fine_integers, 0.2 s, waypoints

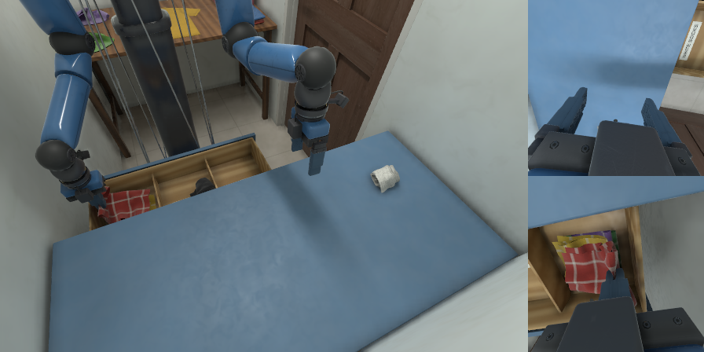R 287 -294 743, 0 0 -100, 0 -100 0, 2. L 522 264 959, 14 -1 -99, -99 7 -14, 87. Base. Camera 868 -17 1444, -55 27 -79, 41 91 2
28656,-29368,74318,31392,-39,-52,237,52236,26358,95897,-20681,22246,-1594,8686,0,0,0

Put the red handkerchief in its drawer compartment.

28545,-27387,73733,31429,-2,121,0,52216,26360,95857,-20705,22293,-1579,8686,1,-31,0
